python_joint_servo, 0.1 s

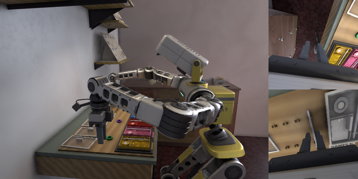R joints 106 41 -122 49 -66 82 8, 567 -405 46, 0 0 -100, -7 -100 0, 17. L joints 107 56 -91 88 -81 103 29, 469 323 142, 0 0 -100, -7 -100 0, 22. Torso joints 276. Base. Camera 296 911 479, 8 -97 -24, -100 -8 -2
right.servo_j([1.856, 0.713, -2.138, 0.863, -1.159, 1.432, 0.132])
right.gripper.move(0.017)
left.servo_j([1.862, 0.985, -1.585, 1.543, -1.413, 1.800, 0.503])
left.gripper.move(0.022)
torso.move(0.276)
base.move(0.000, 0.000, 0.000)

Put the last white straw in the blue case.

right.servo_j([1.829, 0.717, -2.136, 0.872, -1.163, 1.402, 0.136])
